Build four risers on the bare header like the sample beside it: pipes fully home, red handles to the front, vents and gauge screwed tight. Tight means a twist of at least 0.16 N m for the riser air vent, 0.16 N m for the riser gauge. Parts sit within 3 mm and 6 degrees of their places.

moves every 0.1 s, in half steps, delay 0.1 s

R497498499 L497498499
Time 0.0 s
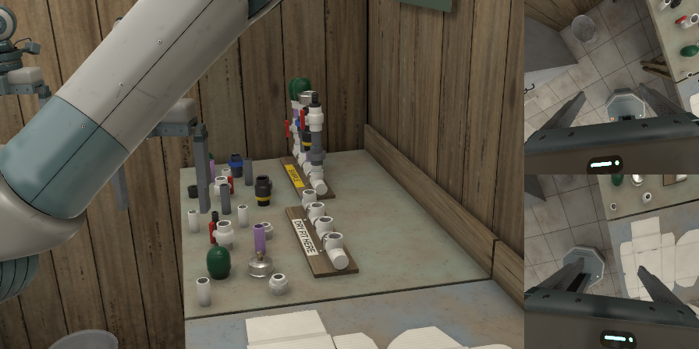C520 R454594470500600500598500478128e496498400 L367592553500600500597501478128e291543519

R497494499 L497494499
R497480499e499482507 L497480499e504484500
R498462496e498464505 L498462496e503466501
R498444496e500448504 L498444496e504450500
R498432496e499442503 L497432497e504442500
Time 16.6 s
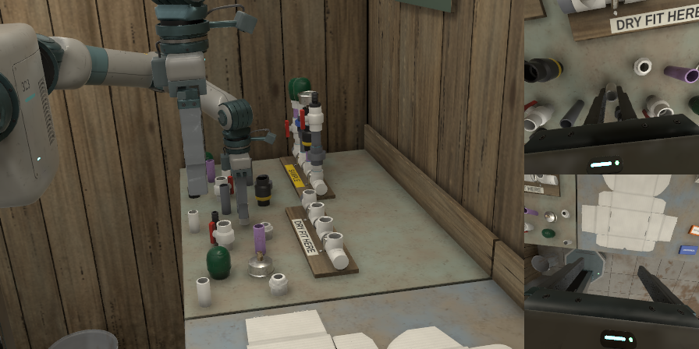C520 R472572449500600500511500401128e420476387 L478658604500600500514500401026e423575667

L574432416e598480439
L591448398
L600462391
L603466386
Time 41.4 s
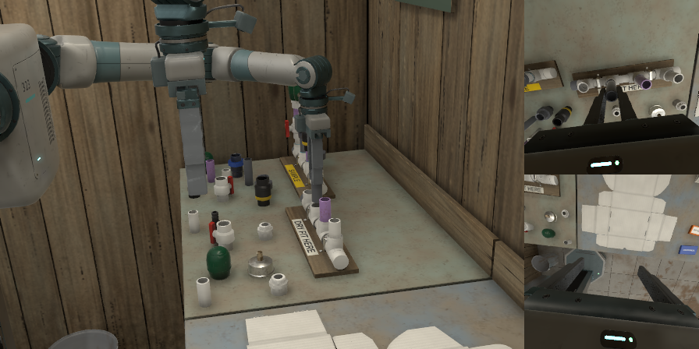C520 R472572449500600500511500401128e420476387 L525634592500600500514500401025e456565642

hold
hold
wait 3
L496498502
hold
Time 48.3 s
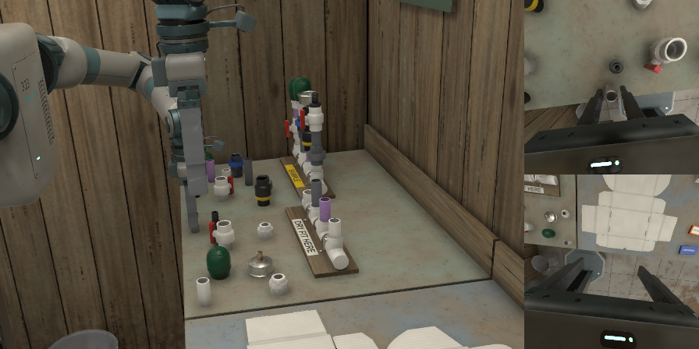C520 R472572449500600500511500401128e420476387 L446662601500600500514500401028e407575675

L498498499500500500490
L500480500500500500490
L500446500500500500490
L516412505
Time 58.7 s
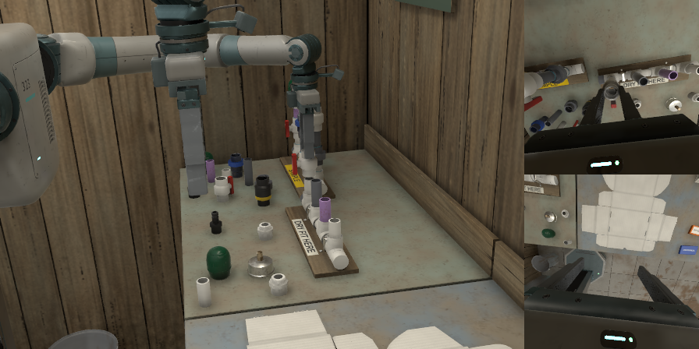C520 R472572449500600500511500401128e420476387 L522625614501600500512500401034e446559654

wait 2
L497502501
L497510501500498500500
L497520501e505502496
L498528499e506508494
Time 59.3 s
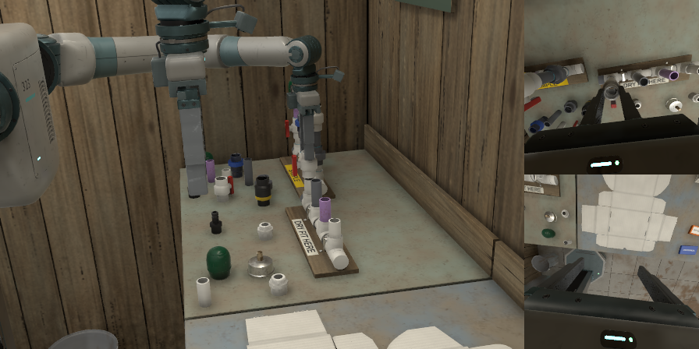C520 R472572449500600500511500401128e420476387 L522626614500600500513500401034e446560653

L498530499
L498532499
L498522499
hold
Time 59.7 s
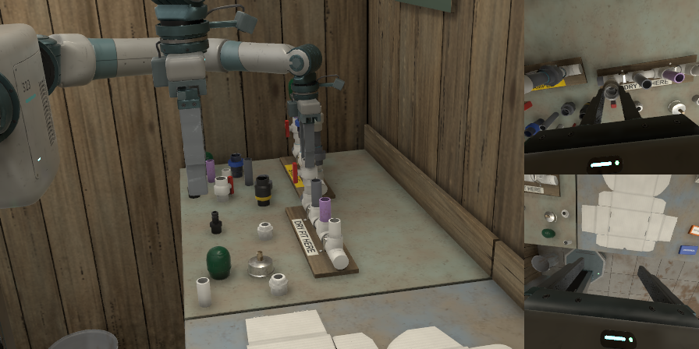C520 R472572449500600500511500401128e420476387 L522631614500600500513500401034e446561653

L497504501
hold
hold
L497502501500500500517
L497498501
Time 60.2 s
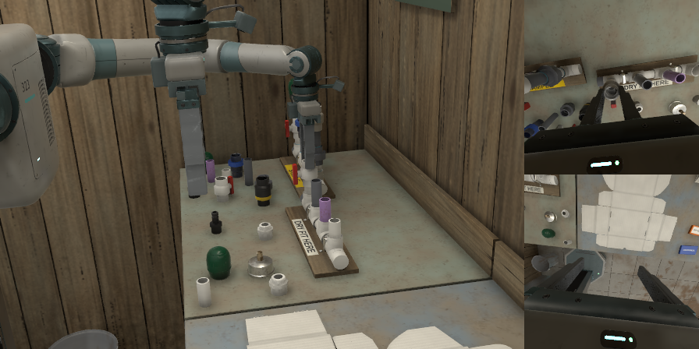C520 R472572449500600500511500401128e420476387 L522632614501600500513500401034e446562653

L497496501
hold
L497488498
L497480498
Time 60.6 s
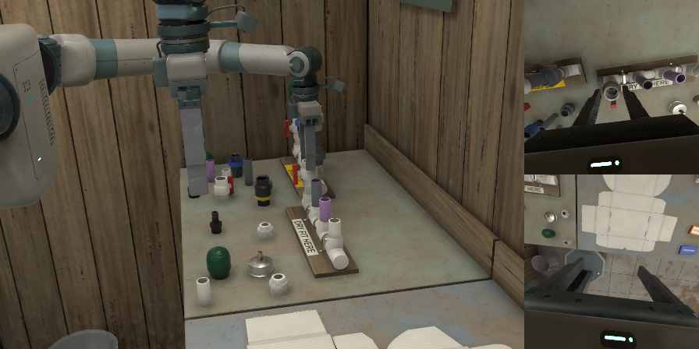C520 R472572449500600500511500401128e420476387 L522632614500600500513500401051e446562653

L496452500
L490426506
L460424525
L425444549
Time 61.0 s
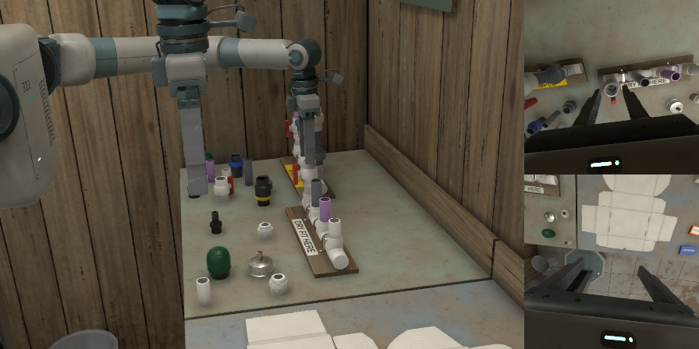C520 R472572449500600500511500401128e420476387 L522626614501600500513500401051e446559654

L400488574e411492574
L392532590499500502500e399504575
L405566604
L421584613
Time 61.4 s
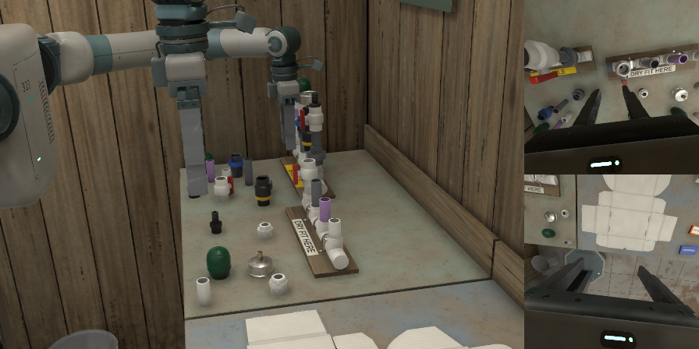C520 R472572449500600500511500401128e420476387 L509621624501600500513500401051e433557665

L437590621
L447592624
L452594623
L457592614
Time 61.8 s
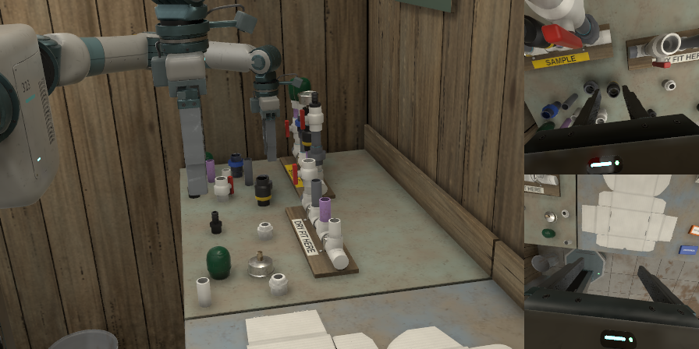C520 R472572449500600500511500401128e420476387 L497636643500600499513499401051e417561673

L467576580
L480556546
L493534517
L497518505
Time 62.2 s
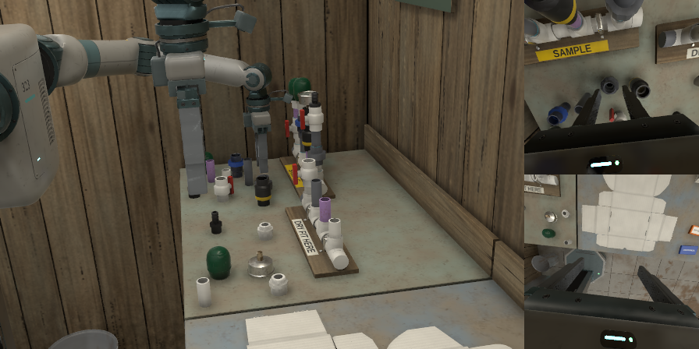C520 R472572449500600500511500401128e420476387 L492650659500600499513499401051e410565676

L498508499
hold
hold
hold
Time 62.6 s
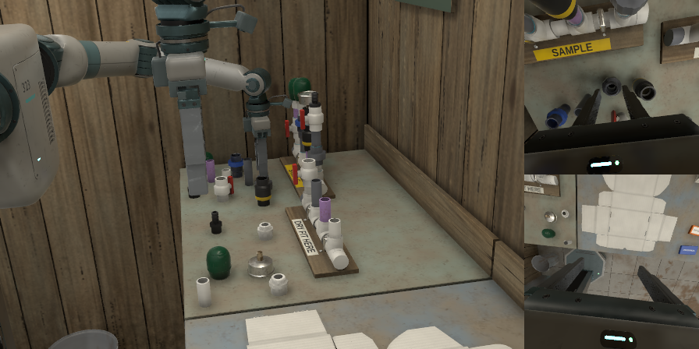C520 R472572449500600500511500401128e420476387 L491652659500600500513500401051e410566676

hold
hold
L499496497
L500496496
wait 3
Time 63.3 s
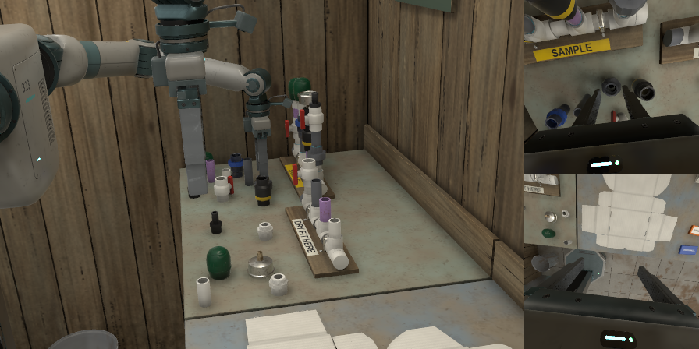C520 R472572449500600500511500401128e420476387 L492652659500600500513500401051e410566676

L499520497e507506495
L499540497e511510493
L498540496
hold
hold
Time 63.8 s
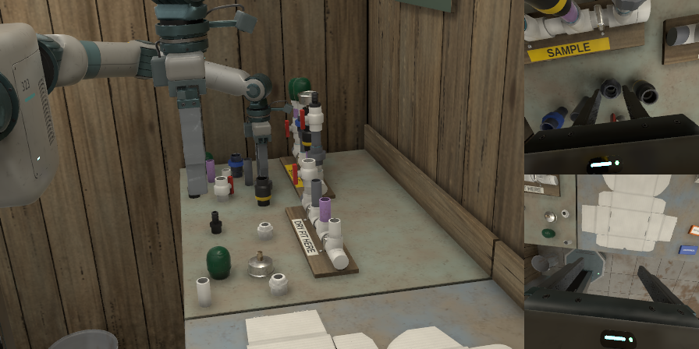C520 R472572449500600500511500401128e420476387 L492657659500600500513500401051e411567675

hold
hold
hold
L498498499500500500460
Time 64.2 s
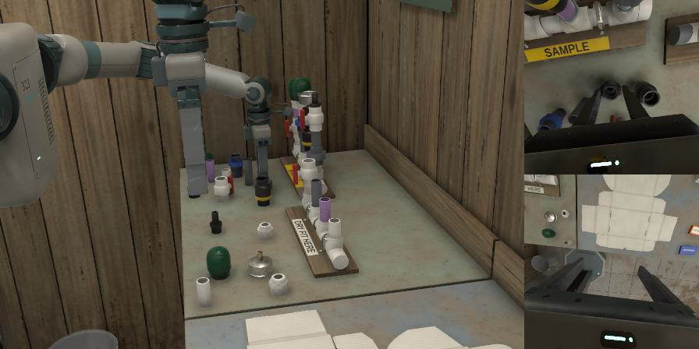C520 R472572449500600500511500401128e420476387 L492658659500600500513500401051e411567675

L498498499500500500460
L498498499500500500460
L498498499500500500490
L498476499500500500490
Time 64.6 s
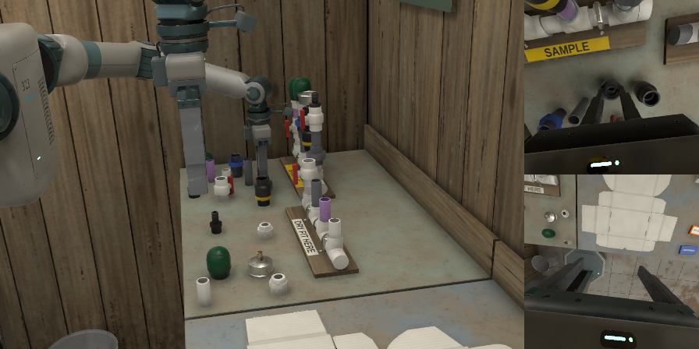C520 R472572449500600500511500401128e420476387 L492658659500600500513500401034e411567675

L498440499500500500490
L501398487
L500368463
L503368428
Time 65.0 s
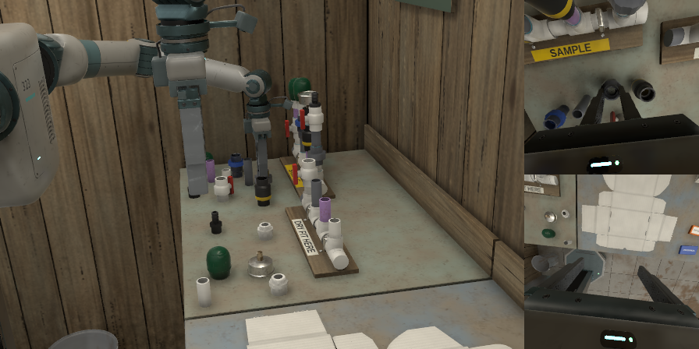C520 R472572449500600500511500401128e420476387 L492651658500600500513500401034e410564676

L505392387
L510424355e560482477
L518452337
L528468331
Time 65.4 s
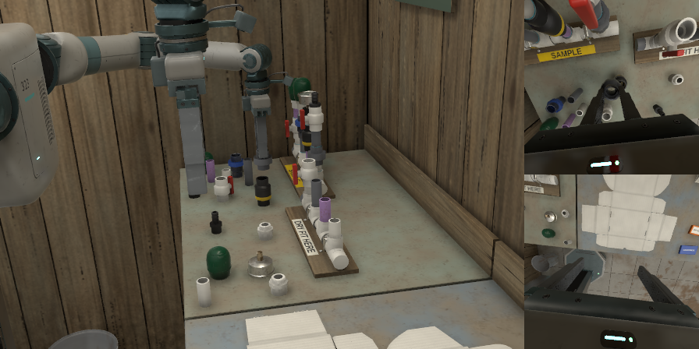C520 R472572449500600500511500401128e420476387 L493632643500600500513500401034e414560675

L540474331
L550476333
L562476337e623504412
L570478339e625496399
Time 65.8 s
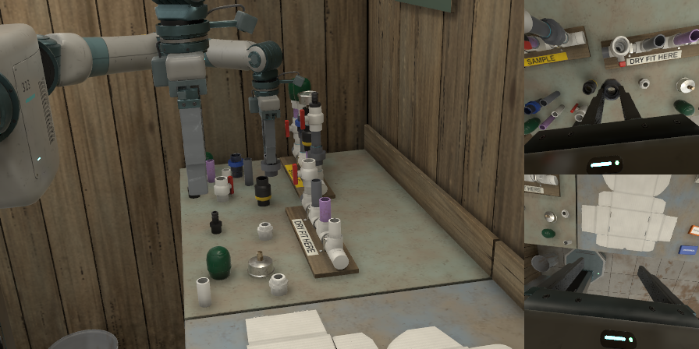C520 R472572449500600500511500401128e420476387 L499628616500600500513500401034e430560666

L573478341
L575478342
L575478342
L575478342
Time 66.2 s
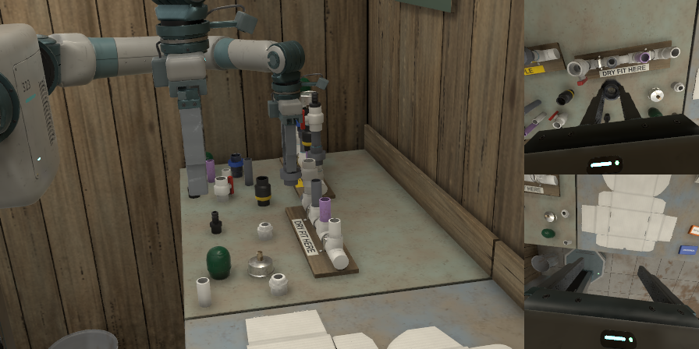C520 R472572449500600500511500401128e420476387 L511624589499600500513500401034e450560649

L575478342
L572488348e582492354
L567506356e571496354
L553524388
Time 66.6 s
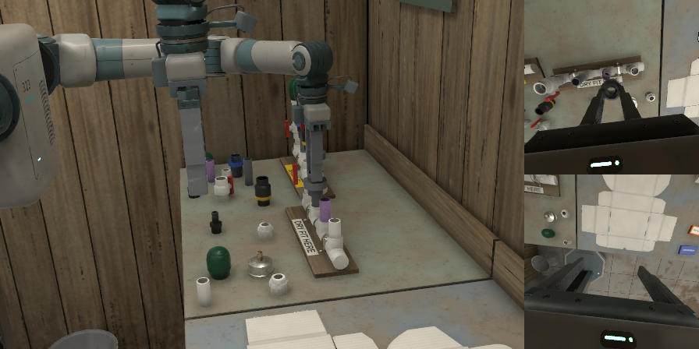C520 R472572449500600500511500401128e420476387 L524621563499600500513500401034e466559626

L534534429
L515532470
L501524494
L497514501
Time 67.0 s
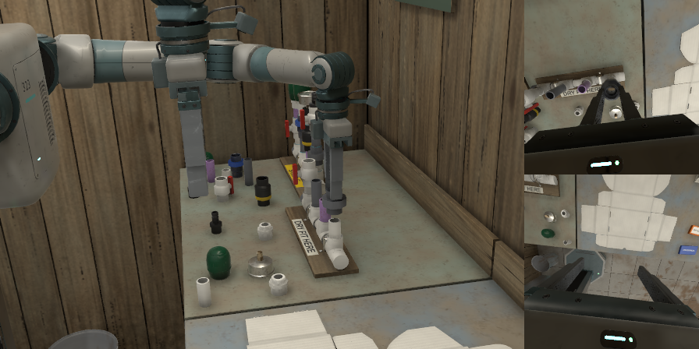C520 R472572448500600500511500401128e420476387 L531626548500600500513500401034e473560611

hold
hold
hold
hold
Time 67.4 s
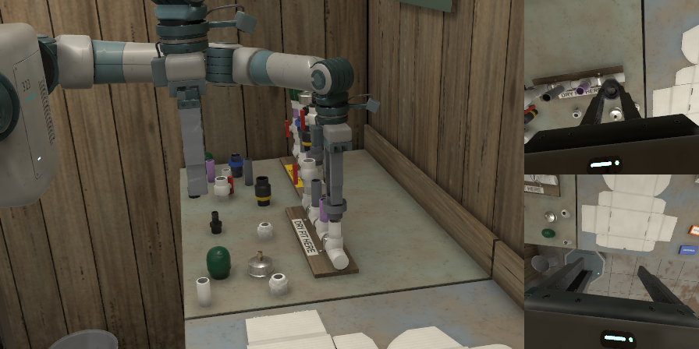C520 R472572449500600500511500401128e420476387 L531628548500600500513500401034e473562610

hold
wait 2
L497496505
L496498507
hold
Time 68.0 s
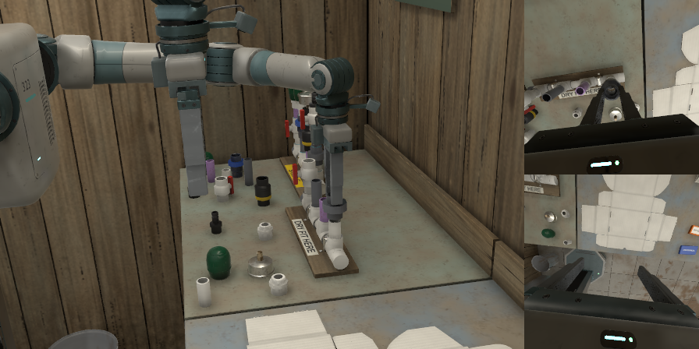C520 R472572448500600500511500401128e420476387 L531628548500600500513500401034e473562611

hold
hold
hold
L497502501
L497510501
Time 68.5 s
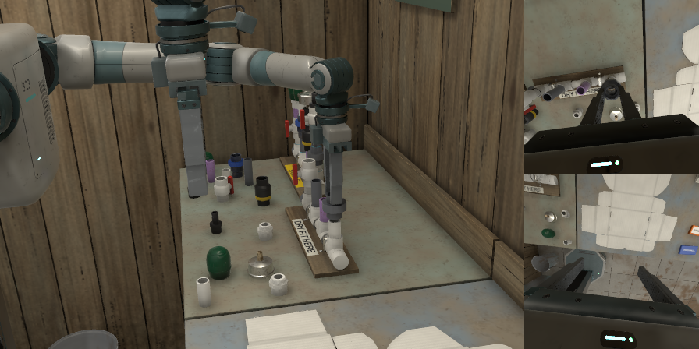C520 R472572448500600500511500401128e420476387 L531628549500600500513500401034e472562611

L497520501
L498528503
L498532503
L496534502
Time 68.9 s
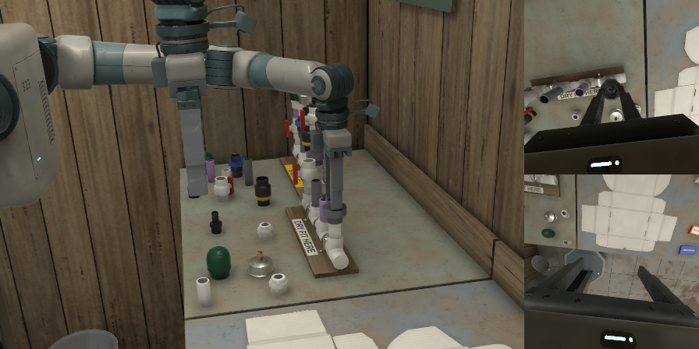C520 R472572448500600500511500401128e420476387 L531632549500600500513500401034e472563611

L497524501
hold
hold
hold
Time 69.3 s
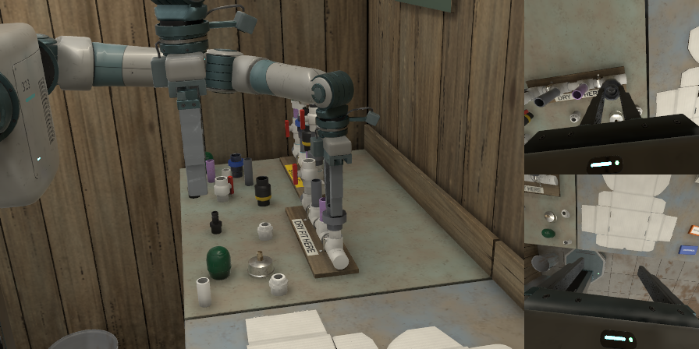C520 R472572448500600500511500401128e420476387 L531635549500600500513500401034e472566611

hold
L498500503500500500517
L498498503
L498496503
L497492501
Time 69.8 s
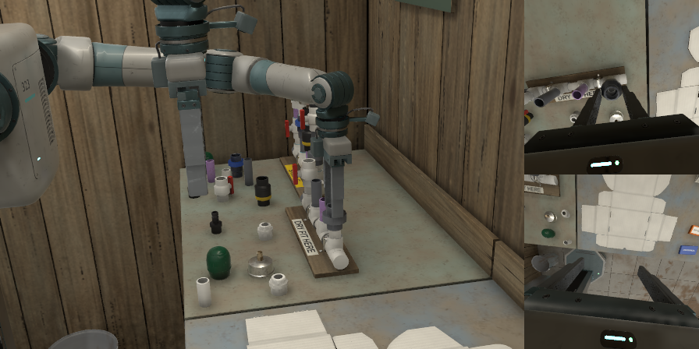C520 R472572448500600500511500401128e420476387 L531635549500600500513500401051e472566611

L497488501
L496482502
L494456506
L487430515
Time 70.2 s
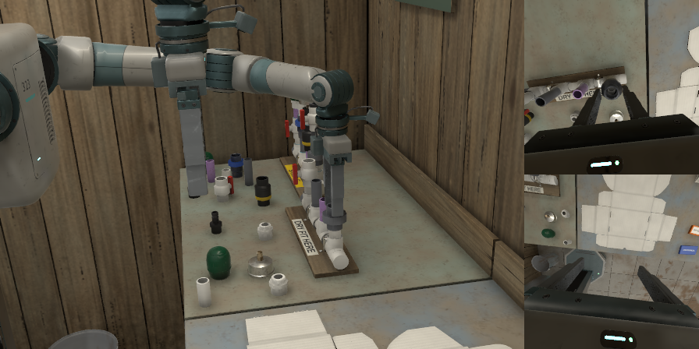C520 R472572448500600500511500401128e420476387 L531634549500600500513500401051e472565611

L465414540e487456550
L438420571e473456583
L417450600
L405484616
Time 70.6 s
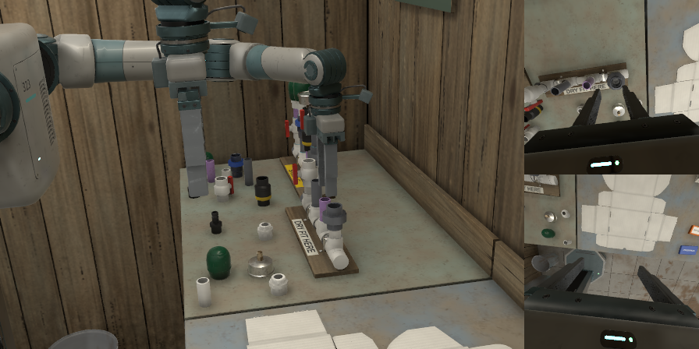C520 R472572448500600500511500401128e420476387 L527622554501600500513500401051e470559618

L405512628
L413526635
L423532641
L434534647e405510609
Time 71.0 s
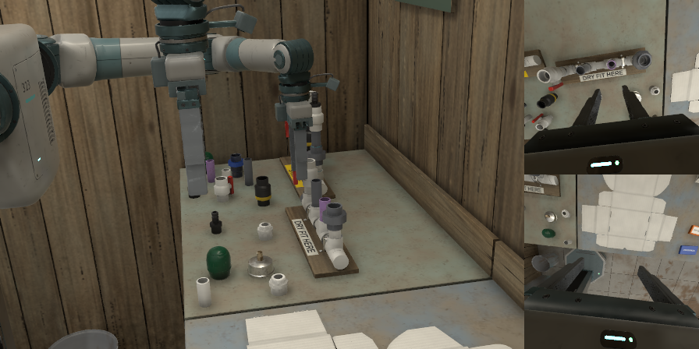C520 R472572449500600500511500401128e420476387 L513622573501600500513500401051e458559640

L444532650
L449534653
L451534652
L454532651
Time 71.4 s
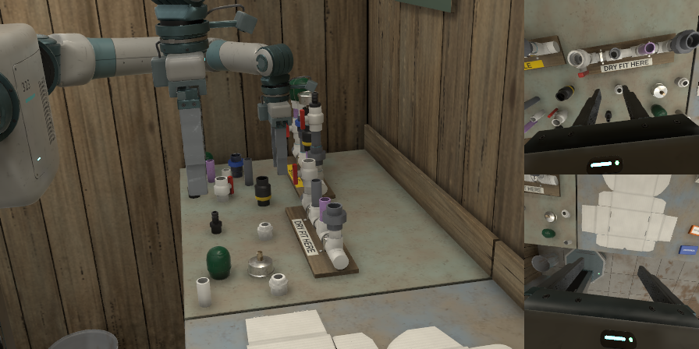C520 R472572449500600500511500401128e420476387 L503627598500600499513499401051e441561658

L454532651
L456534648e403494560
L458548637e415498548
L463560620
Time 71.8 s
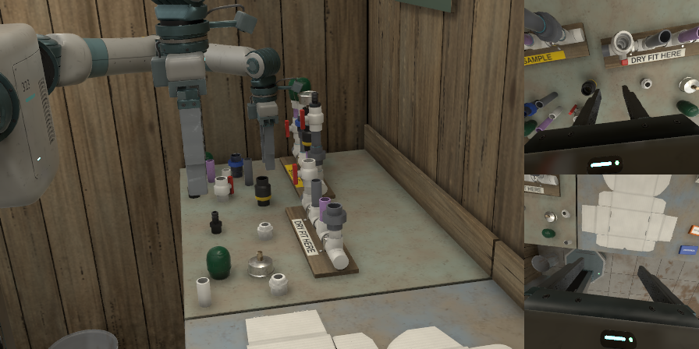C520 R472572449500600500511500401128e420476387 L496633623500600499513499401051e424562670

L474562582
L486552545
L494532518
L498518503
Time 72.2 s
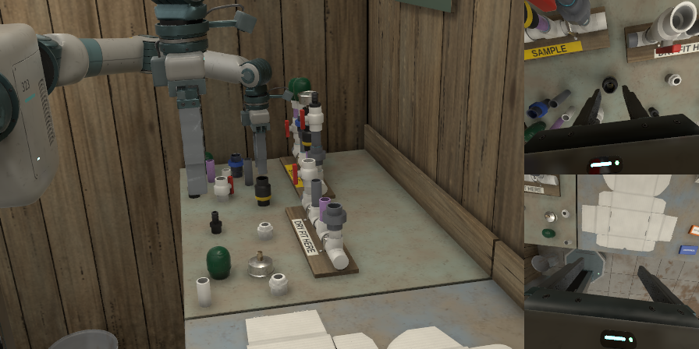C520 R472572449500600500511500401128e420476387 L491643639500600499513499401051e414563674

hold
hold
hold
hold
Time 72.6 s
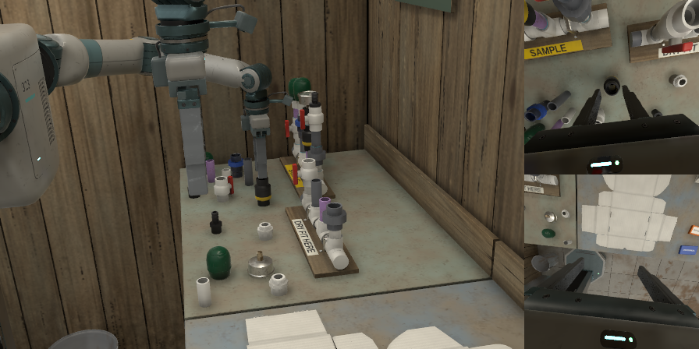C520 R472572449500600500511500401128e420476387 L491645639500600500513500401051e414564674

L498498499
L499498497
L499498495
hold
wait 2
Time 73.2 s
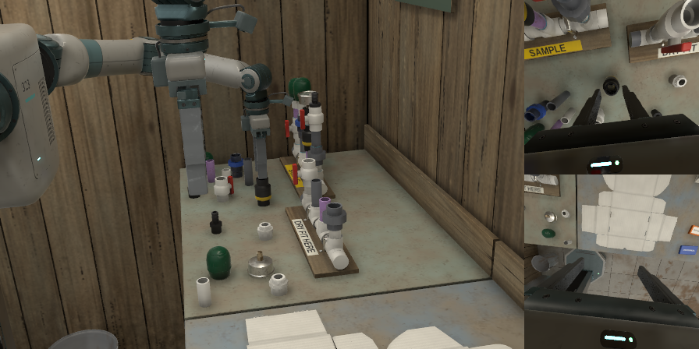C520 R472572449500600500511500401128e420476387 L491645639500600500513500401051e414564674

hold
L498522499
L498542499
L498542499
hold
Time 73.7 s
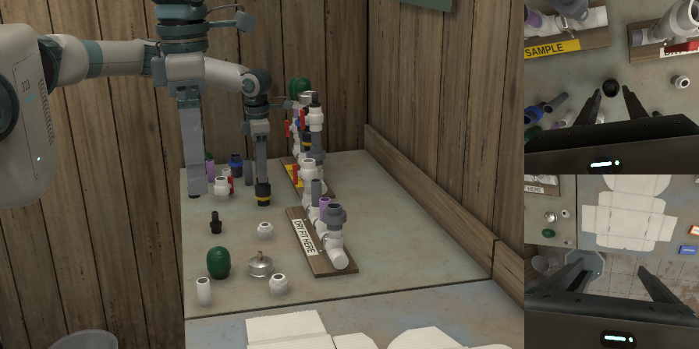C520 R472572449500600500511500401128e420476387 L491650639500600499513499401051e415565674

hold
hold
hold
L498498499503498499460
L498498499503498499460
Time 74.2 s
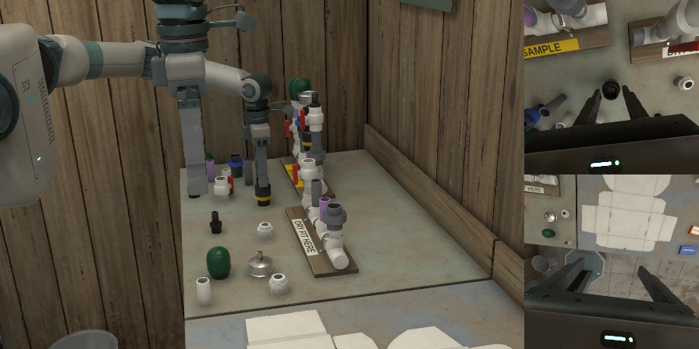C520 R472572449500600500511500401128e420476387 L491652639500600500513500401051e415567674

L498498499500500500463
hold
L498494499
L501466487
